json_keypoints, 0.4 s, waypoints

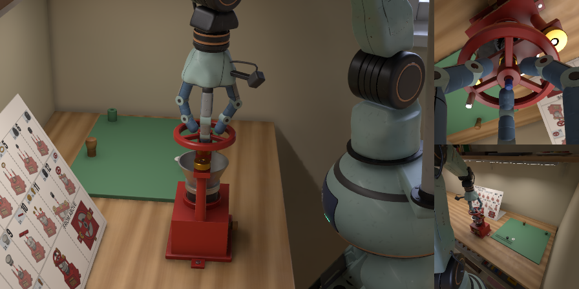R 337 254 229, 1 -1 -100, 87 48 1, 34, tips 0 -25 146, 21 12 146, -22 13 146. Base. Camera 312 1267 692, 0 -90 -44, -100 -3 4
{"arm": {"points": [334.9, 255.5, 348.7, 313.1, 241.2, 228.5, 360.3, 267.3, 228.9], "thumb": [0.0, -24.6, 146.0], "index": [21.2, 12.5, 146.4], "middle": [-22.3, 12.8, 146.4]}, "base": [0.0, 0.0, 0.000]}

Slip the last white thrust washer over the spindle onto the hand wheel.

{"arm": {"points": [335.3, 255.8, 356.0, 312.5, 241.0, 235.8, 361.5, 268.1, 236.2], "thumb": [0.0, -25.7, 146.0], "index": [22.1, 13.4, 146.4], "middle": [-22.5, 13.1, 146.3]}}
